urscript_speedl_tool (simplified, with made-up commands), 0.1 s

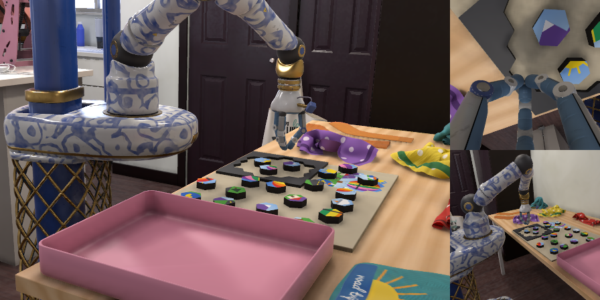R 176 324 1371, 1 100 1, -100 1 -6, 3, tips 0 -11 146, 8 4 147, -8 5 147. Base. Camera 382, 1 24 97, 100 -3 0

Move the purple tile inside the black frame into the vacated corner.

speedl(in_tool([0.000, 0.000, 0.000, 0.00, 0.00, 0.00]), a=5)
rq_move(246)
set_thumb([0.000, -0.065, 0.000])
set_index([0.081, 0.054, -0.002])
set_middle([-0.062, 0.039, 0.000])
set_base([0.000, 0.000, 0.00])
